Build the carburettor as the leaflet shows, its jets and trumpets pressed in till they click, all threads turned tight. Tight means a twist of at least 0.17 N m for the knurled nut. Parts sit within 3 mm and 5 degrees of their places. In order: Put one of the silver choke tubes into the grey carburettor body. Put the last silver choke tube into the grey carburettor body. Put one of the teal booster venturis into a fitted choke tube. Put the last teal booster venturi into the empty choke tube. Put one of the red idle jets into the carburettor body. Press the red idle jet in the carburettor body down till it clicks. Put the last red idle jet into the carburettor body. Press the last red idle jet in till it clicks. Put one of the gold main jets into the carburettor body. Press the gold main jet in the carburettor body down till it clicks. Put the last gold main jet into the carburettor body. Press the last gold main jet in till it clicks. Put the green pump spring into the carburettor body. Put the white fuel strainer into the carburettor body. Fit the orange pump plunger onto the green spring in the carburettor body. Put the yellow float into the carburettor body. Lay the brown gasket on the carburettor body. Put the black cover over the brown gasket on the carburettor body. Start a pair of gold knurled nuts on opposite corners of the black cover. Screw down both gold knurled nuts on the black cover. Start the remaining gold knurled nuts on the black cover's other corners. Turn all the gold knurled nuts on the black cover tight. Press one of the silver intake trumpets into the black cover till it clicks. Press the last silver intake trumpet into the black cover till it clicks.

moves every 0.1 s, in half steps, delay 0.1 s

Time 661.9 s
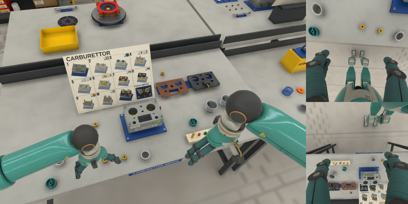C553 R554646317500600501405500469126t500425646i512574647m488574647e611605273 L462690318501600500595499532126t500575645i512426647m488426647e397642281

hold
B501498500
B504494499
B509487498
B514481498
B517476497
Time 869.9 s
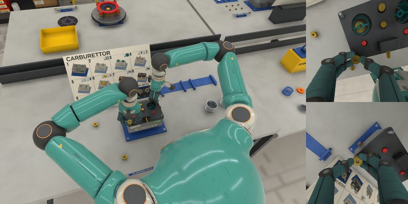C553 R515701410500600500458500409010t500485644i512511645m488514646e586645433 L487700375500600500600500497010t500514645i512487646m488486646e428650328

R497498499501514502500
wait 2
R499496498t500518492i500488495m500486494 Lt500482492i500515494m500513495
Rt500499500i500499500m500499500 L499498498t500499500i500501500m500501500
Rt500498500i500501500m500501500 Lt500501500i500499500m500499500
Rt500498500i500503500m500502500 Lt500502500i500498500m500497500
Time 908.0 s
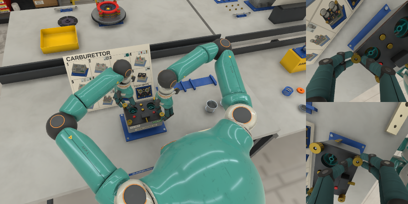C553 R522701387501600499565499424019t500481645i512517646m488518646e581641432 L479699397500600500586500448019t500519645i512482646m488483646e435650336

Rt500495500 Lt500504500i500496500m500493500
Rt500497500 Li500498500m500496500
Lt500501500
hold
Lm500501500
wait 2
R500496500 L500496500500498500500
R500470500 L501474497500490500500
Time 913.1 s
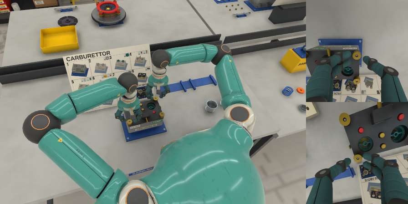C553 R515696409500600501400500495028t500477645i512522646m488522646e584650433 L486694374499600499403499475028t500523645i512478646m488478646e431630324

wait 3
R499502503 L499502498502500499500
R499506503498500501500 L497506499
R499512503 L498512501
R501518502t500503500i500497500m500496500 L501518502t500496500i500504500m500503500
R500520500t500504500i500496500 L500520500t500495500m500504500
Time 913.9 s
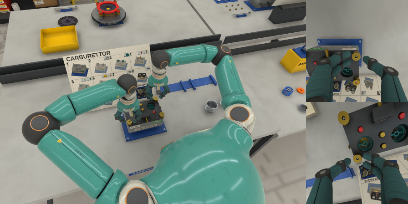C553 R515698409500600500400500495027t500477645i512522646m488521646e585652433 L486697374500600500403500475027t500522645i512479646m488479646e430631324

R500518500t500504500m500496500 L500520500t500495500i500504500
R500510500t500504500i500496500m500496500 Lt500495500i500504500m500504500
R500504500t500504500i500496500m500496500 L500504500t500495500i500504500m500504500
Rt500502500i500496500m500496500 Lt500501500i500504500m500504500
Rt500499500i500496500m500501500 Li500505500m500504500
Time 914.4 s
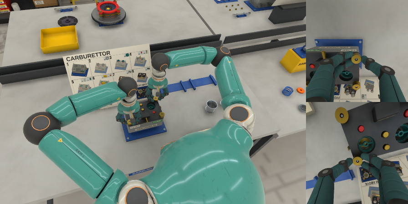C553 R515701409500600500400500495017t500482646i512516646m488516647e585653434 L486699374500600500403500475016t500517646i512484647m488484646e430632324

Rt500501500i500501500m500499500 Lt500495498i500502499m500502499
Rt500507498i500497499m500495498 Lt500487496i500505498m500505498
Rt500513495i500492497m500490496 Lt500482493i500509496m500509496
Lt500483493i500510496m500510496
Rt500513495i500491497m500490497 Lt500481491i500513495m500513495
R500498500500504500500t500518492i500487495m500486495 L502500499499504498500t500474487i500519492m500519492
R500498500500510500500t500519492m500485495 L500500500499510498500t500473485i500519491m500519491
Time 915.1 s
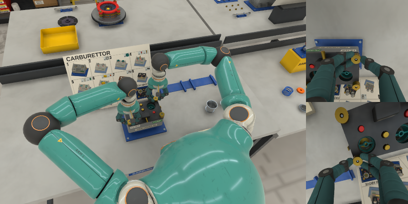C553 R515701409500600500400500495015t500483645i512515646m488515646e585653434 L486699374500600500403500475013t500515645i512486646m488485646e430632324

R500500500500524500500t500519491i500486494m500485494 L500498500500526500500i500519491m500520491
R500500500500540500500i500487495m500485494 L501498502500540500500
R500500500500544500500e502490499 L501498502500544500500i500520491
R500498500500538500500 L500498500500540500500
R500498500502522499500t500521490i500486494m500483493 L502498499500524500500
